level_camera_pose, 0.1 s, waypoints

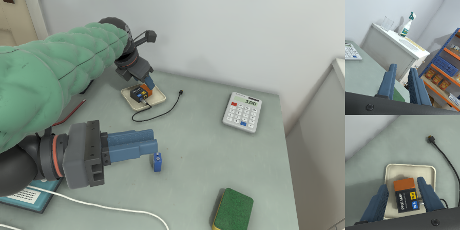R -46 476 602, 33 87 36, 76 -1 -66, 50. L -12 317 246, 97 -2 26, 24 -33 -91, 22. Camera 533, 6 72 70, 100 -9 0
R488619401533587536576499434050 L497579311597498526524467409022

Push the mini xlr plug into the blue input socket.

R485613399533587536576499435050 L497579312597497525523467408022
